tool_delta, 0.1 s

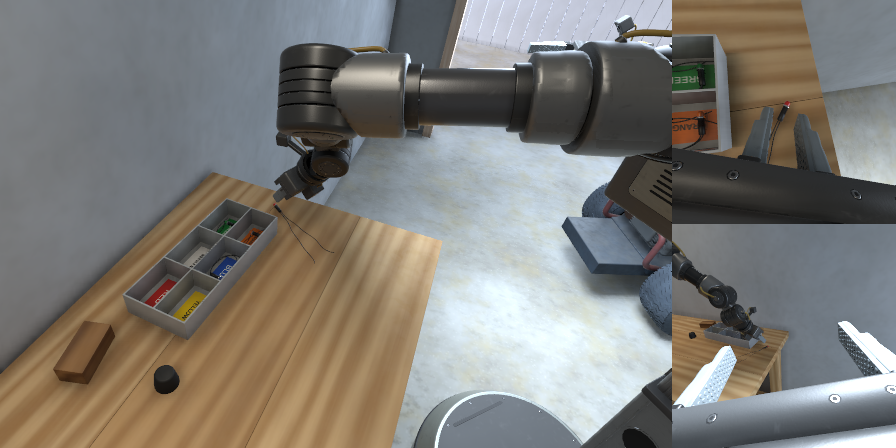R 451 307 891, -100 7 3, 1 -22 98, 110. L -58 609 790, -45 80 39, 65 0 76, 24. Camera 673, 6 66 75, 100 -10 0

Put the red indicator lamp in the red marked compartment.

R500500500 L498502532499500501500
